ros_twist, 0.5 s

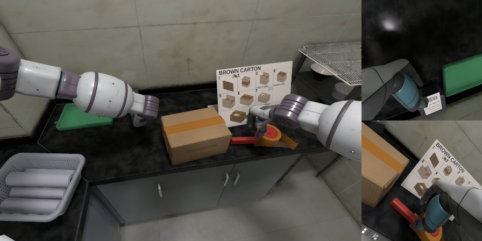R 761 -103 109, 8 -11 -99, 86 51 1, 43, tips 22 26 153, 30 89 155, 6 89 155. L 704 507 83, 61 77 -18, 16 11 98, 21, tips 21 -29 153, 22 -88 155, 8 -54 93. Base. Head 20 46. Camera 157 28 700, 65 24 -72, 35 -94 0

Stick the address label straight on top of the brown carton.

right_twist: {linear: {x: -0.002, y: 0.000, z: 0.001}, angular: {x: 0.00, y: 0.00, z: 0.00}}
right_gripper: {position: 0.043}
right_thumb: {thumb_x: 0.000, thumb_y: 0.000, thumb_z: 0.000}
right_index: {index_x: 0.000, index_y: 0.000, index_z: 0.000}
right_middle: {middle_x: 0.000, middle_y: 0.000, middle_z: 0.000}
left_twist: {linear: {x: 0.000, y: 0.000, z: 0.000}, angular: {x: 0.00, y: 0.00, z: 0.00}}
left_gripper: {position: 0.006}
left_thumb: {thumb_x: 0.002, thumb_y: -0.015, thumb_z: -0.003}
left_index: {index_x: 0.002, index_y: 0.016, index_z: -0.003}
left_middle: {middle_x: 0.000, middle_y: 0.000, middle_z: -0.002}
cmd_vel: {linear: {x: 0.000, y: 0.000}, angular: {z: 0.000}}
head: {pan: 0.00, tilt: 0.00}
